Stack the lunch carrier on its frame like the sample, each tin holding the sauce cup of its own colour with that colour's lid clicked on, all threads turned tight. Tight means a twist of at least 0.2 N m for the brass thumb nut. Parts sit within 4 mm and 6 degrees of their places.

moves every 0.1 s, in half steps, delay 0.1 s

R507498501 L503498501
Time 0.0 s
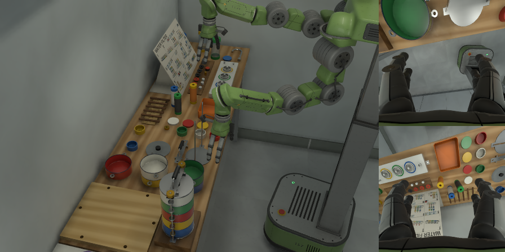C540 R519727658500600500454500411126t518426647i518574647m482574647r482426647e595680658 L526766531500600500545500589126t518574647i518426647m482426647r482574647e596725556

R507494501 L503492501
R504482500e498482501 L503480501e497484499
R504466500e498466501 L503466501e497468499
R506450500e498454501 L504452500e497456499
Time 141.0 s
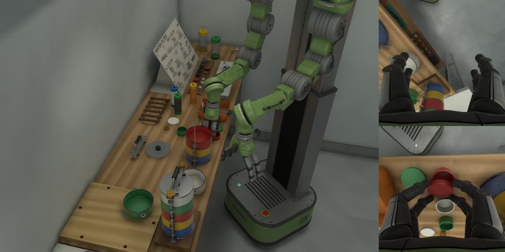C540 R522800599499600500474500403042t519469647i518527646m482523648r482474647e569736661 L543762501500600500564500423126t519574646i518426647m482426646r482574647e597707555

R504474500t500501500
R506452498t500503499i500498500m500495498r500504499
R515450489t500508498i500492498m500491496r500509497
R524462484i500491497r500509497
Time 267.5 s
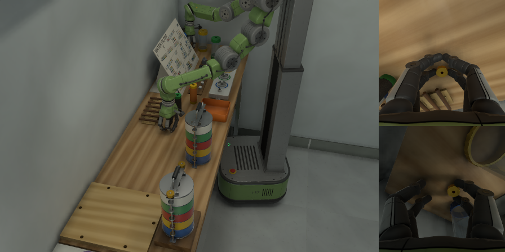C540 R494805825492600496543500410050t519465647i518531647m482531647r482470647e555725778 L471806611499600500439500420000t518507646i518494646m482483646r482519646e540725641

R500500506t500506499i500485497m500485497r500514497
R499500507t500510497i500480495m500482495r500518495
R499498507t500510498i500486496r500512496
R499498507t500499502i500511503m500511503r500489503
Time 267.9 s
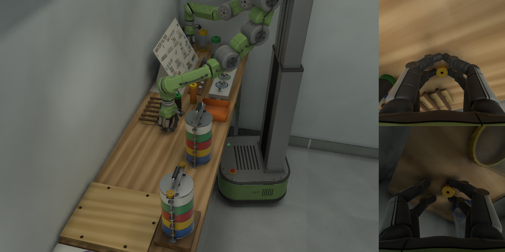C540 R493806827492600496543500410023t519476645i518515643m482515643r482486643e554725779 L471806611499600500439500420000t518507646i518494646m482483646r482519646e541725641

R499498507t500495502i500515504m500515504
R499498507r500487503
R500500504t500498500
R500498504
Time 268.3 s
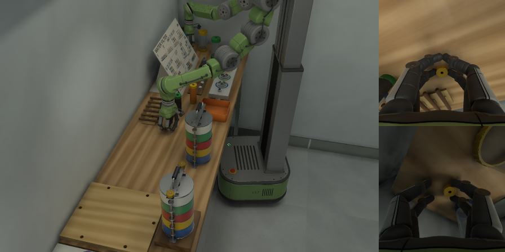C540 R493805828492600496543500409038t519473646i518527646m482527647r482473647e553725780 L471806611499600500439500420000t518507646i518494646m482483646r482519646e541725641

R499498507
R499500507i500501500
R499500507
R499498507
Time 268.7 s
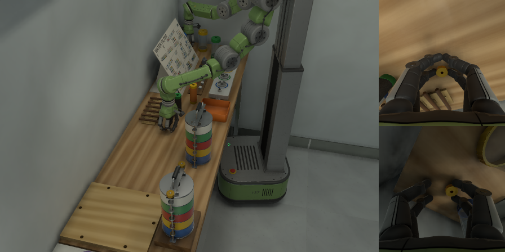C540 R492805830492600496543500409040t519472646i518528646m482528647r482472647e552724782 L471806611499600500439500420000t518507646i518494646m482483646r482519646e541725641

R499500507
R498500505
R500498504
R499498507i500499500
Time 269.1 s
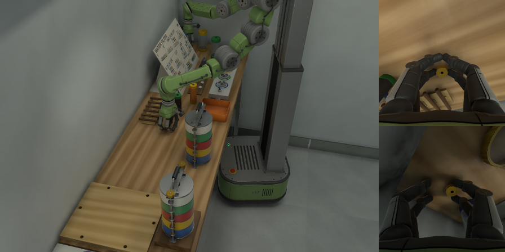C540 R491805831492600496543500409041t519472646i518529646m482528647r482472647e551724783 L471806611499600500439500420000t518507646i518494646m482483646r482519646e541725641

R499500507i500498500
R499500507
hold
hold
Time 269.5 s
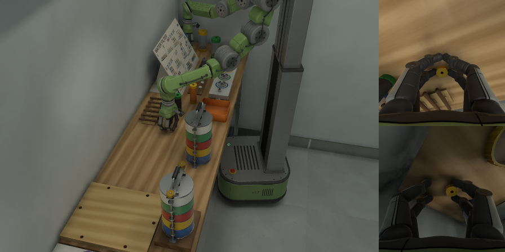C540 R491805833492600496543500410040t519472646i518528646m482528647r482472647e550723784 L471806611499600500439500420000t518507646i518494646m482483646r482519646e541725641

hold
hold
hold
hold
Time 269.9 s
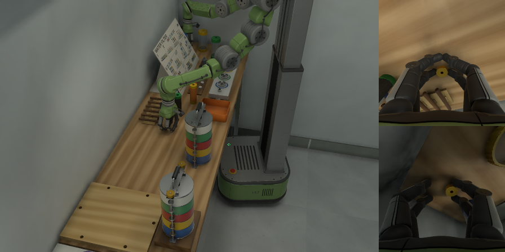C540 R491805833492600496543500409039t519472646i518528647m482528647r482472647e550723784 L471806611499600500439500420000t518507646i518494646m482483646r482519646e541725641

Ri500500501
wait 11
Ri500500499
hold
hold
hold
hold
Ri500500501
hold
Rt500499501
Rt500499500
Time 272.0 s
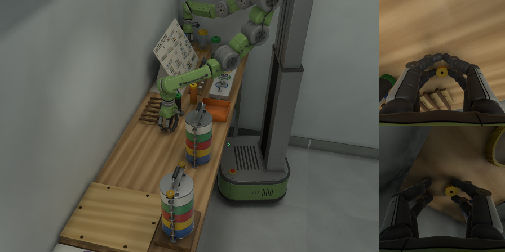C540 R491805833492600496543500410040t519471646i518528646m482528647r482472647e550723784 L471806611499600500439500420000t518507646i518494646m482483646r482519646e541725641

hold
hold
Ri500501500
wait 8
Ri500501501
hold
hold
hold
hold
Ri500502500
hold
hold
hold
hold
hold
Ri500502501
hold
hold
hold
hold
hold
hold
R504500494502500499500
R508500488501502497500
R511500485501506497500
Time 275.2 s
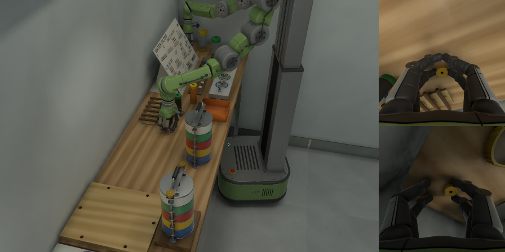C540 R491805832493600496542500409040t519471646i518528647m482528647r482472647e551724783 L471806611499600500439500420000t518507646i518494646m482483646r482519646e541725641

R511498485501508497500
R512498488502510495500
R517498493504510494500
R518498497504510494500
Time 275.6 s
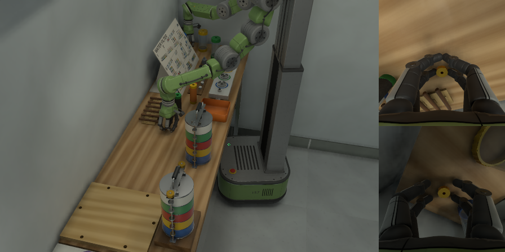C540 R494805829496600498536500407042t519471646i518529647m482528647r482472647e553725780 L471806611499600500439500420000t518507646i518494646m482483646r482519646e541725641

R517498499502510495500i500499499
R513500501500508496500
R512500502500506496500
hold
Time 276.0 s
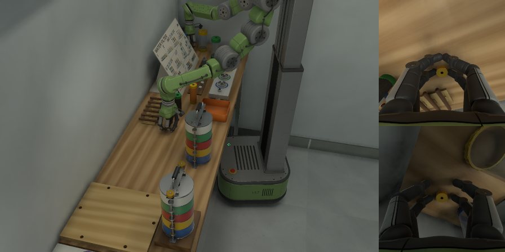C540 R497806829500600500530500405041t519471646i518528646m482528647r482472647e553725780 L471806611499600500439500420000t518507646i518494646m482483646r482519646e541725641

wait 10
Rt500504500i500496500m500496500r500504500
R502500499503500501500m500495500r500505500
Rt500504500i500496500m500495500r500505500
Rt500504500i500496500m500495500r500505500
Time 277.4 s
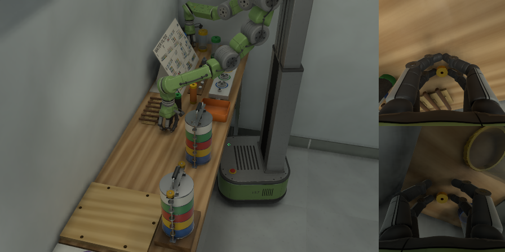C540 R497806829500600501530501404034t519475646i518525646m482524647r482476647e554725779 L471806611499600500439500420000t518507646i518494646m482483646r482519646e541725641

R503498501t500504500i500496500m500495500r500505500
Rt500504500i500496500m500495500r500505500
Rt500504500i500496500m500495500r500505500
Rt500504500i500496500m500500499r500501500
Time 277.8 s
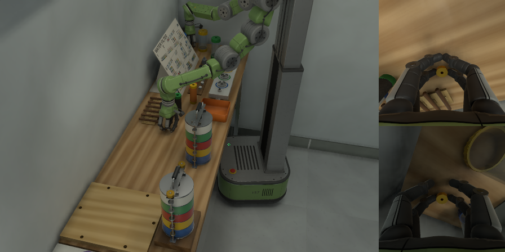C540 R497806829500600501530501404025t519480646i518521646m482520647r482480647e554725779 L471806611499600500439500420000t518507646i518494646m482483646r482519646e541725641

Rt500504500i500496500m500500499r500500499
Rt500504500i500496500
Rt500504500i500496500m500500501
Rt500504500i500496500m500501500
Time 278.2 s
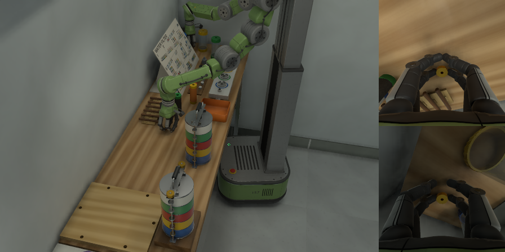C540 R497806829500600501530501404015t519485646i518516646m482520646r482480646e554725779 L471806611499600500439500420000t518507646i518494646m482483646r482519646e541725641

Rt500504500i500496500r500499500
Rt500504500i500496500
Rt500504500i500496500
Rt500504500i500496500
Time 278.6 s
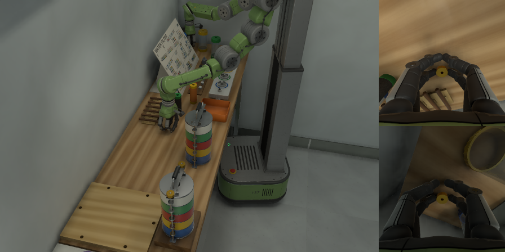C540 R497806829500600501530501404005t519490646i518511646m482521646r482480646e554725779 L471806611499600500439500420000t518507646i518494646m482483646r482519646e541725641

Rt500504500i500496500
Rt500504500i500495500
Rt500501500i500498500
Rt500503499i500494498m500494499r500506499
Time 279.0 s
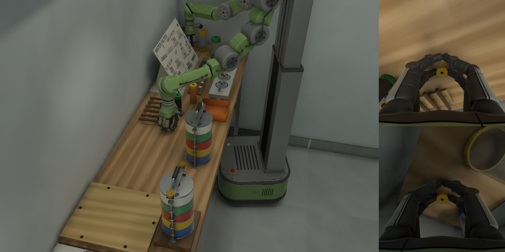C540 R497806829500600501530501404000t519494647i518508647m482521646r482479646e554725779 L471806611499600500439500420000t518507646i518494646m482483646r482519646e541725641

Rt500502499i500497499m500499500r500501500
Rt500502500i500497500r500504501
Rt500503499i500495498m500496499r500503499
Rt500504498i500494497r500504498
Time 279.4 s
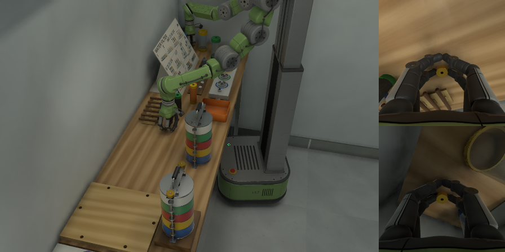C540 R497806829500600501530501404000t519494647i518507647m482520646r482482647e554725779 L471806611499600500439500420000t518507646i518494646m482483646r482519646e541725641

Rt500505498i500493497m500494499r500504498
hold
hold
hold
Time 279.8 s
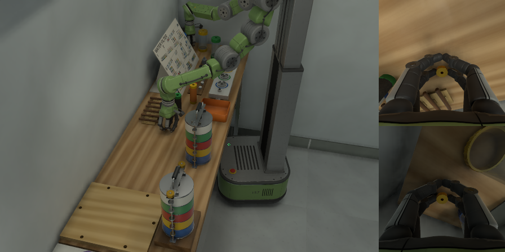C540 R497806829500600501530501404000t519495647i518507647m482519647r482482646e554725779 L471806611499600500439500420000t518507646i518494646m482483646r482519646e541725641

Rt500504498i500494497
hold
Rt500503498
Ri500494498
hold
Ri500495498
hold
hold
hold
Rt500503498
hold
hold
Rt500503499i500496498
hold
hold
hold
hold
hold
hold
Rt500502498
hold
hold
Rt500503499
hold
hold
hold
hold
hold
hold
Ri500497498
Rt500502499
hold
Ri500497499
hold
hold
hold
hold
hold
Ri500496499
hold
hold
Rt500503499
hold
hold
hold
hold
hold
hold
hold
hold
Rt500502499
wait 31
Rt500503499
hold
hold
hold
hold
hold
hold
hold
hold
hold
hold
hold
Ri500497498
hold
hold
Rt500502499
hold
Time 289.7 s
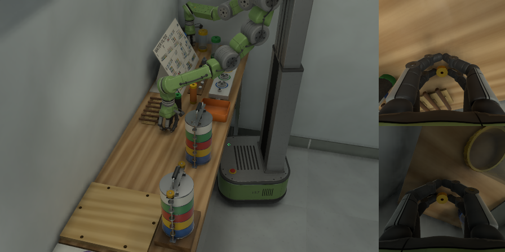C540 R497806829500600501530501404000t519494646i518507646m482519647r482482646e554725779 L471806611499600500439500420000t518507646i518494646m482483646r482519646e541725641

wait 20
L500472504
R502496499 L496442510
R502474499i500496499 L483420531500498500500
R502448499 L468410554500496500500
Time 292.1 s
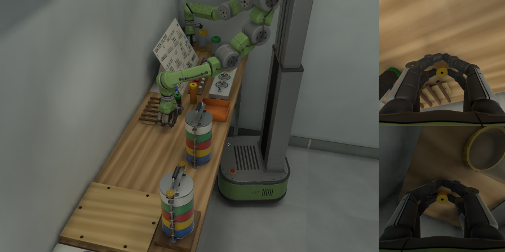C540 R497804829500600501530501404000t519494646i518507646m482519647r482482646e554725779 L469795615499600500440499420000t518507646i518494646m482483646r482519646e541724642

R501420502 L459408569500494500500
R502402499 L455410575
R502392499 L452412576501496497500
R502390499 L452414578502494499500
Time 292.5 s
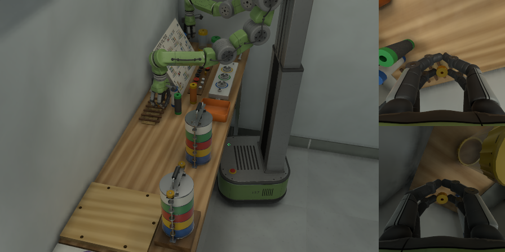C540 R497784829499600501530501405000t519494646i518507646m482519647r482482646e556720777 L459776630499600499443499418000t518507646i518494646m482483646r482519646e535718647

R500392500 L452416578
R500396500 L452414578500496500500
R503418501 L454414577500496500500
R502444499 L457418574502496499500
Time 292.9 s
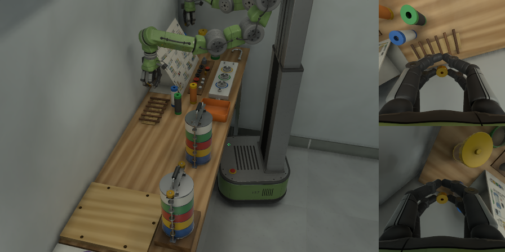C540 R497763830499600501530501404000t519494646i518507646m482519647r482482646e555713778 L448757648499600499446499416000t518507646i518494646m482483646r482519646e525708654

R502472499 L464434560502496499500
R502490499 L476452540
L490476517
hold
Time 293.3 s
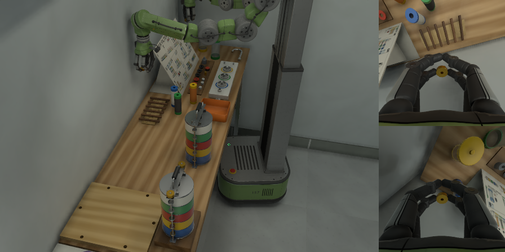C540 R497760830500600501530501405000t519494646i518507646m482519647r482482646e554711778 L442747658500600499447499415000t518507646i518494646m482483646r482519646e518700657

hold
L503498497
hold
hold
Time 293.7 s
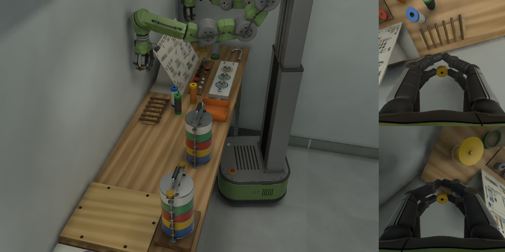C540 R497760830500600501530501404000t519494646i518507646m482519647r482482646e554711779 L442747657500600500447500415000t518507646i518494646m482483646r482519646e518700657

hold
hold
B499504499
B497509498
R504496494500500500500 B494516497
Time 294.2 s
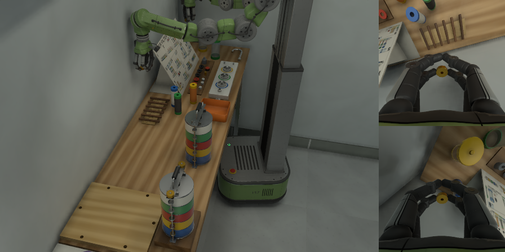C540 R498760829500600500529500404000t519494646i518507646m482519647r482482646e555711777 L442747657500600499447499415000t518507646i518494646m482483646r482519646e518700656

B492522496
B490527494
B488532493
B486538492
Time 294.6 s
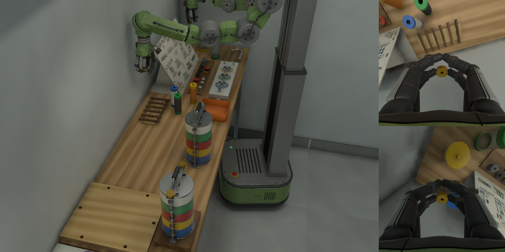C540 R503760820500600500528500404000t519494646i518507646m482519647r482482646e561711766 L445747649500600500446499416000t518507646i518494646m482483646r482519646e522700646

B484543491
B483546490
B481551489
B480555488
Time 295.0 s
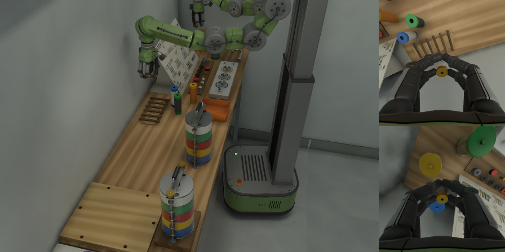C540 R514760804500600500525500403000t519494646i518507646m482519647r482482646e570711747 L451747634500600500443499418000t518507646i518494646m482483646r482519646e528700628

B479558487
B478561487
B477564487
B476566486
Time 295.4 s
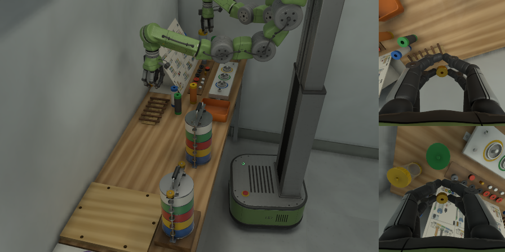C540 R527760781500600500521500402000t519494646i518507646m482519647r482482646e581711722 L457747614500600500440499420000t518507646i518494646m482483646r482519646e534700604

B476567485
R502498499 B475569485
B475569486
B475568486
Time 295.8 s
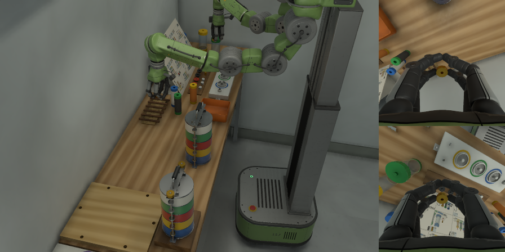C540 R541760755500600500517500401000t519494646i518507646m482519647r482482646e592711693 L464747591500600500437499423000t518507646i518494646m482483646r482519646e540700578

B475568485
B476567485
B476566486
B477563487
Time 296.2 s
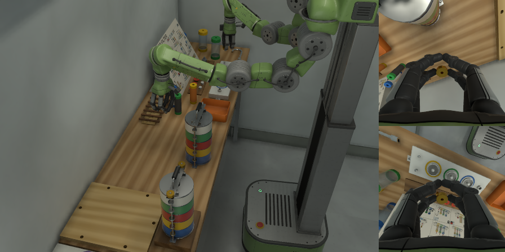C540 R554759727500600500513500401000t519494646i518507646m482519647r482482646e602711664 L470747567500600500433499425000t518507646i518494646m482483646r482519646e545700551

B478561487
B479558488
B480554488
B482550489
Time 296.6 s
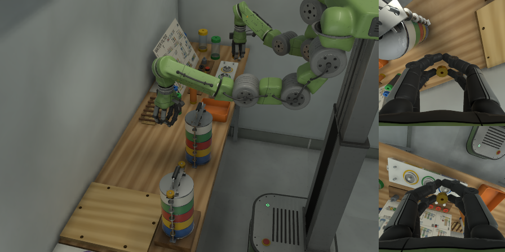C540 R564759702500600501509501400000t519494646i518507646m482519647r482482646e610711638 L474747546500600500431500428000t518507646i518494646m482483646r482519646e548700528

L503498503 B484546490
B485541491
B486536492
B488531494
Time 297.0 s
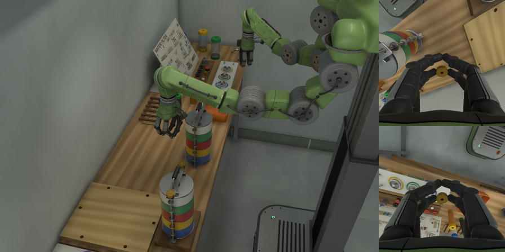C540 R571759684500600501506501400000t519494646i518507646m482519647r482482646e615711620 L476747530500600500428500430000t518507646i518494646m482483646r482519646e550700511

B491526495
B493520496
B495514497
B497508498
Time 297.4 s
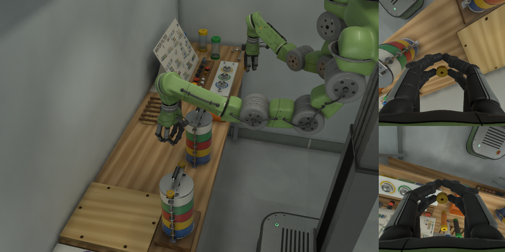C540 R575759674500600501504501400000t519494646i518507646m482519647r482482646e617711610 L477747521500600500427500431000t518507646i518494646m482483646r482519646e551700502

hold
hold
hold
hold
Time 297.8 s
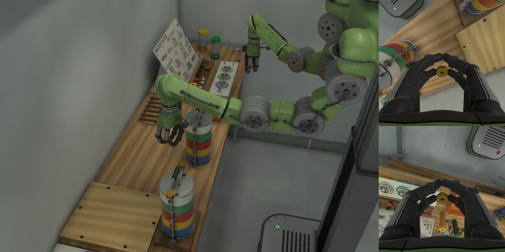C540 R575760673500600500504500400000t519494646i518507646m482519647r482482646e617711610 L477747521500600500427500431000t518507646i518494646m482483646r482519646e551700502

hold
hold
hold
hold
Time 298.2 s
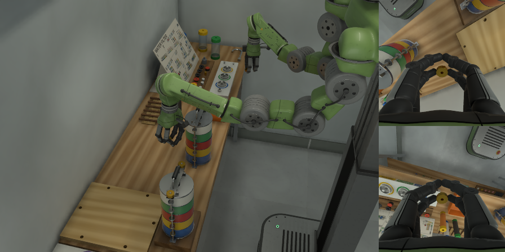C540 R575759673500600500504500400000t519494646i518507646m482519647r482482646e617711610 L478747521499600500427499431000t518507646i518494646m482483646r482519646e551700502

hold
R489494483500488500500 L522488517
R473488461500472500500 L545476535
R456480436500454500500 L565466551
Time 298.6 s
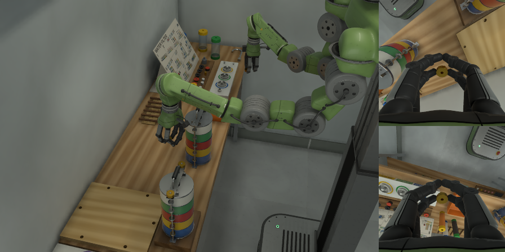C540 R573759671500600500511500401000t519494646i518507646m482519647r482482646e617710608 L480746524499600500427499431000t518507646i518494646m482483646r482519646e554700503

R443472415500442500500 L577460561
R434468404500434500500 L582456568
R429470402498430501500 L579458565501502497500
R429472402498430501500 L562468550
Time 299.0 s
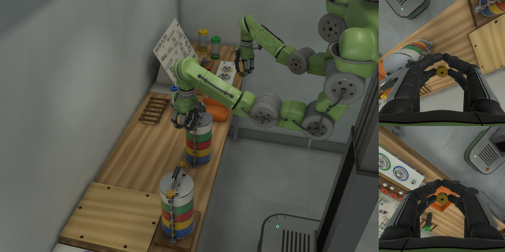C540 R560753653500600501553501415000t519494646i518507646m482519647r482482646e614707600 L496737537499600500427499432000t518507646i518494646m482483646r482519646e565699508

R427470402498430501500e476488478 L542478534
R427470402498430501500e470490480 L523488519
R427470402499430503500e466488481
R429470402498430501500
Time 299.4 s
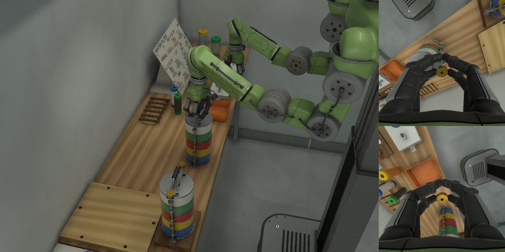C540 R544747632500600501589500454000t519494646i518507646m482519647r482482646e608704595 L504733544500600500427500432000t518507646i518494646m482483646r482519646e568697509

R431468401498430501500
R430468399499430503500
R429470402499430503500
R429468402498430501500
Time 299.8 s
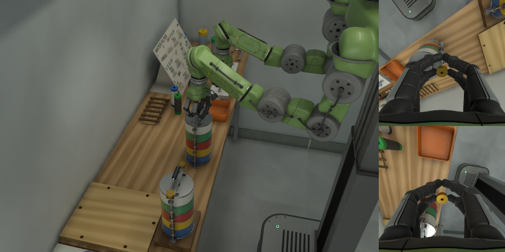C540 R528741610500600501600500506000t519494646i518507646m482519647r482482646e599697590 L504733544500600500427500432000t518507646i518494646m482483646r482519646e568697509

R431468405498430501500
R434470408499434503500
R440474419499442503500
R457480438499456503500
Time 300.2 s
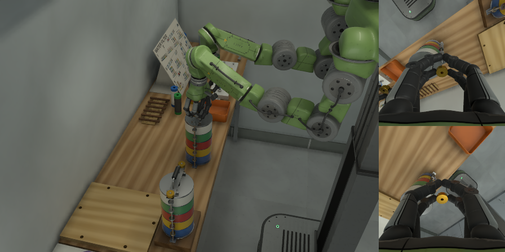C540 R513735590500600500584500554000t519494646i518507646m482519647r482482646e586689584 L504733544500600500427500432000t518507646i518494646m482483646r482519646e568697509

R473486461499472503500
R489492483498486501500
hold
hold
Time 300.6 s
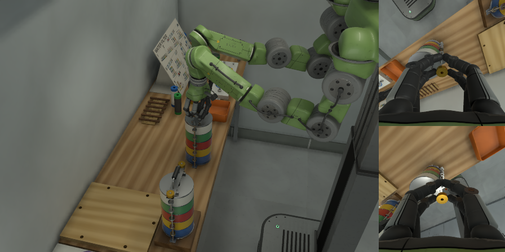C540 R507733583500600500573500569000t519494646i518507646m482519647r482482646e583687582 L504733544500600500427500432000t518507646i518494646m482483646r482519646e568697509

hold
hold
hold
hold
